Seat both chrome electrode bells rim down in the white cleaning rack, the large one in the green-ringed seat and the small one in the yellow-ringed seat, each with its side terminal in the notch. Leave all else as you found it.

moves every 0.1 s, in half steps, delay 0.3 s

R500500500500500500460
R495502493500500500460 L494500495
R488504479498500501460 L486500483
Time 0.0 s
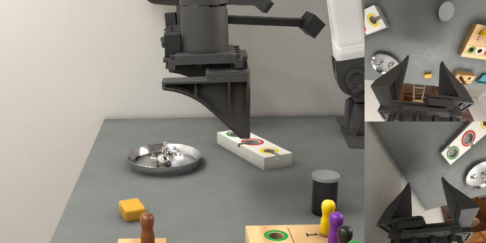C515 R515549508502600499486499401075 L515549421502600498486499401075

R479508459498500501475 L468500464
R470512436498500504500 L446500443
R462514417 L429496425
R458516408498498504500 L421494418
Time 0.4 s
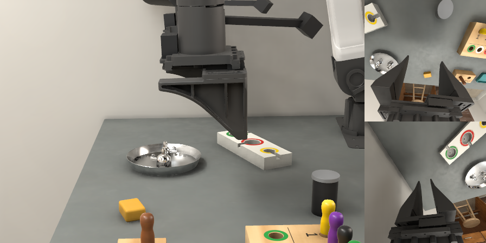C515 R513550506502600499486499401018 L513549419502600498486498401075

R454516403496498505500 L421494418
R455516400 L422494420
R456514399498500504500 L434498434
R456514399498498504500 L451502451
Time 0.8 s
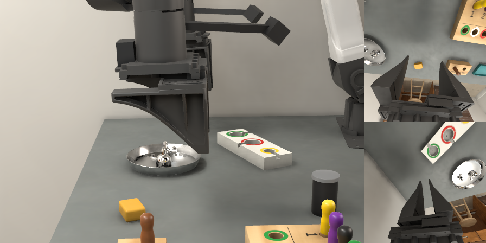C515 R506553491499600498487498401018 L500549406503600498486498401075

R461514403497498502500 L469502470
R466516409
R471514423498500501500
R478510444
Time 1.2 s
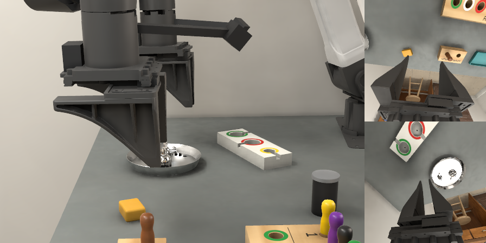C515 R498555472496600496488495401018 L489548395502600499486499401075

R488506469
R495504486
hold
hold
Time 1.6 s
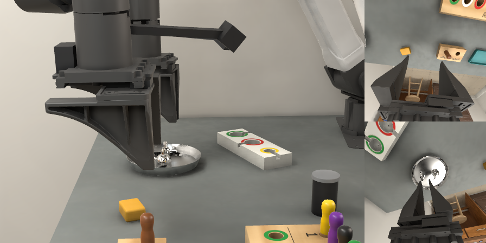C515 R493557460495600495488494401018 L488548394502600499486499401075

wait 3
R502502499502490499500
R501502497503480501500
R498504494504462502500
R497506492504448502500
R496508491504436502500
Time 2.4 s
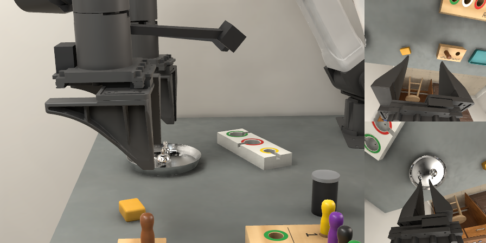C515 R492557459495600494488494401018 L488548394502600499486499401075

R496508491505432504500
R495508489505428504500
R494510487505428504500
R494512487505428504500
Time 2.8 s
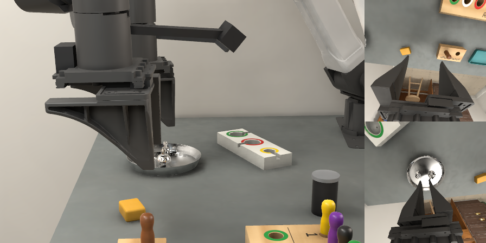C515 R491558458495600495520496402018 L488548394502600499486499401075

R498512490505428504500
R498508490505428504500
R498506490506428505500
R498502490505428507500
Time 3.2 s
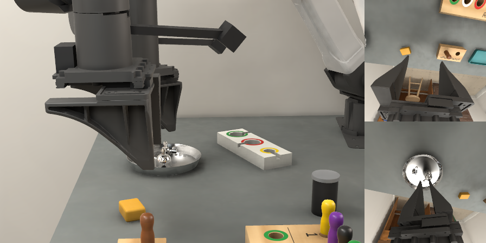C515 R490560456494600495561500421018 L488548394502600499486499401075

R498502490505428507500
R495502489503430505500
R493504490503436505500
R494502492503452505500
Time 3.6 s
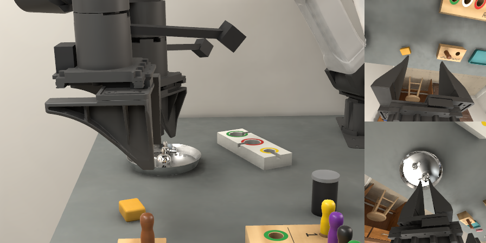C515 R490561454494600496590503457018 L488548394502600499486499401075

R498500494502466503500
R499498496501482502500
R499498498
hold
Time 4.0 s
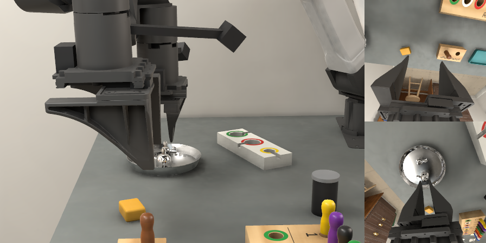C515 R489562452494600496600506495018 L488548394502600499486499401075

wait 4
R501506497501502502500
R499516496503504501500
R499520496503506501500
R498522497503506501500
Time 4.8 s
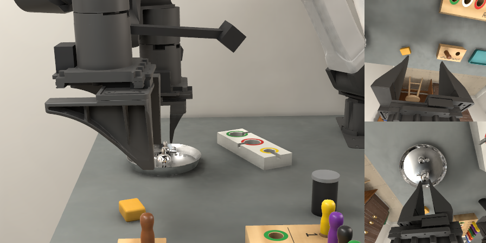C515 R489563452494600496600506503018 L488548394502600499486499401075

hold
hold
R502506499
hold
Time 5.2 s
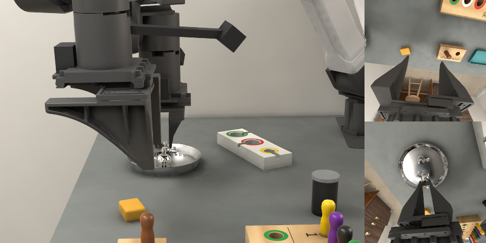C515 R489565451493600497600507500018 L488548394502600499486499401075

R502506499502500499482
hold
hold
hold
hold
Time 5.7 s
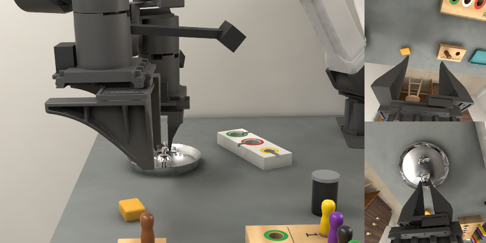C515 R489566451493600497600507499018 L488548394502600499486499401075

hold
R502492499501500502500
R500474500499502503500
R499454503499506503500
R501440504498512504500
R511446509495526503500
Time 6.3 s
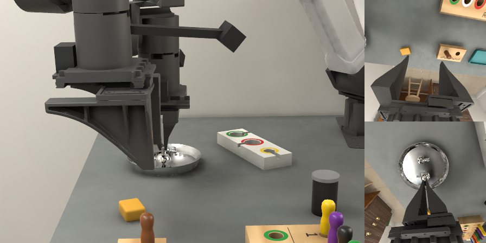C515 R489565451493600498600507499005 L488548394502600499486499401075

R521462520493544505500
R526478531493560505500
R533490538492568503500
R533496538492572503500
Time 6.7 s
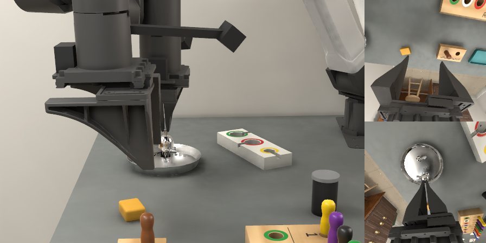C515 R490557452492600497599508488005 L488548394502600499486499401075

R535498536491572504500
R534498535489572505500
R534498535489572505500
R534498535488572504500
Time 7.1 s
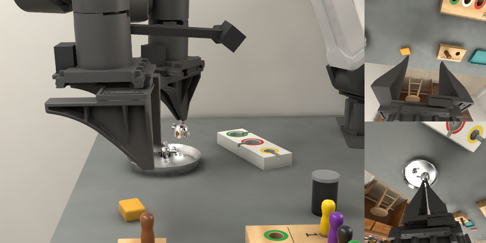C515 R496555459489599497584508447005 L488548394502600499486499401075

R534496535487572502500
R535496536487572502500
R536496538485572503500
R537498535485572503500
